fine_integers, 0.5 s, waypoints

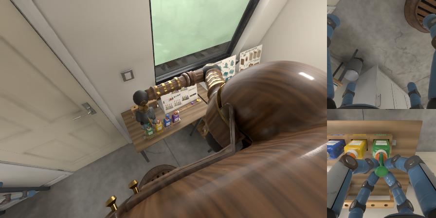R 461 -154 1018, 0 0 -100, 76 65 0, 22, tips 0 -21 179, 21 0 178, 0 20 178, -21 0 178. L 366 516 1193, 0 0 -100, 0 -100 0, 195, tips 0 110 179, 110 0 179, 0 -110 179, -110 0 179. Base. Head -35 55. Camera 94 -39 1732, 47 -33 -82, -57 -82 0
46110,-15386,101828,-13219,-28474,-7,2213,0,-2137,17856,2132,-19,17837,-42,2035,17847,-2058,27,17843,36591,51558,119314,31388,6,-23,19540,0,10976,17883,10984,0,17878,-2,-10983,17879,-10982,0,17879,0,0,0,-6074,9631

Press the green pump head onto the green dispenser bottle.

46061,-15465,100460,-13217,-28476,-4,760,0,-937,17156,433,-15,16909,-39,346,16887,-358,-73,16943,36582,51543,119326,31388,8,-22,19540,0,10976,17883,10984,0,17878,-2,-10983,17879,-10982,0,17879,-50,-47,-6,-5953,9641
